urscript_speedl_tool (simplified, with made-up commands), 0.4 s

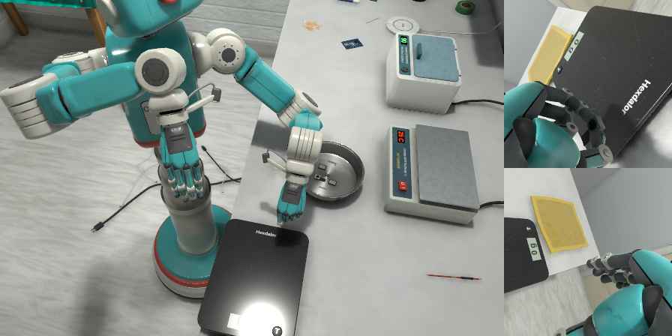R -94 493 347, 0 100 0, 27 0 -96, 63, tips 10 -8 81, 14 69 82, 3 70 83, -8 70 80, -19 69 68. L 63 702 390, 0 100 0, 30 0 96, 2, tips 11 -22 72, 12 -39 73, 4 -29 44, -7 -27 39, -14 -26 36. Camera 1595, 0 81 59, 100 0 0

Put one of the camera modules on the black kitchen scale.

right: speedl(in_tool([0.000, 0.000, 0.000, 0.00, 0.00, 0.00]), a=5)
right: rq_move(0)
right: set_thumb([0.000, 0.000, 0.000])
right: set_index([0.000, 0.000, 0.000])
right: set_middle([0.000, 0.000, 0.000])
right: set_ring([0.000, 0.000, 0.000])
right: set_little([0.000, 0.000, 0.000])
left: speedl(in_tool([0.080, -0.165, 0.014, 0.00, 0.00, 0.00]), a=5)
left: rq_move(253)
left: set_thumb([0.000, 0.000, 0.000])
left: set_index([0.000, 0.000, 0.000])
left: set_middle([0.000, 0.000, 0.000])
left: set_ring([0.000, 0.000, 0.000])
left: set_little([0.000, 0.000, 0.000])
